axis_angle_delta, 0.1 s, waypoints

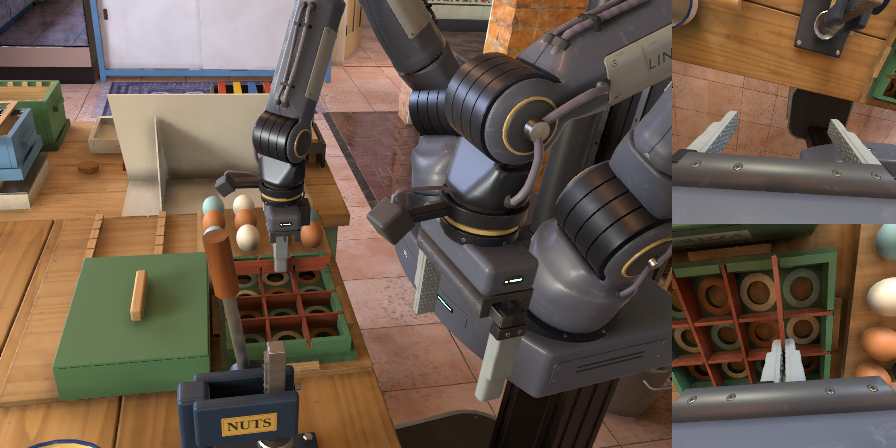R 372 -144 72, 0 0 -100, -14 -99 0, 3. L 327 302 269, 0 0 -100, 0 -100 0, 110. Base. Camera 593 659 631, -32 -81 -50, -94 33 6

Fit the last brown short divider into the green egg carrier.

right position: 0.0 0.0 -0.7; rotation: 0.18 0.98 -0.01 1.9; gripper: 0.0
left position: 0.0 -0.1 0.0
base: 0.0 0.0 0.0
